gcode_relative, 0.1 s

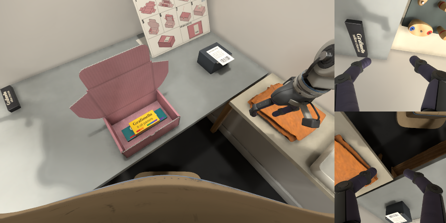R 314 -305 157, 11 0 -99, -1 100 0, 50, tips 0 -34 146, 0 33 146. L 358 733 125, 30 36 -88, -77 63 0, 73, tips 0 45 146, 0 -44 147. Base. Head 0 60. Camera 85 3 565, 50 0 -87, 0 -100 0

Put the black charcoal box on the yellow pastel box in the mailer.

T1 G91 G1 X0.2 Y-0.6 Z-0.3 A0.0 B0.0 C0.0 S50.2
T2 G91 G1 X-0.1 Y-0.4 Z0.4 A0.0 B0.0 C0.0 S73.4
M100 (base) -2.2 9.3 -2.4
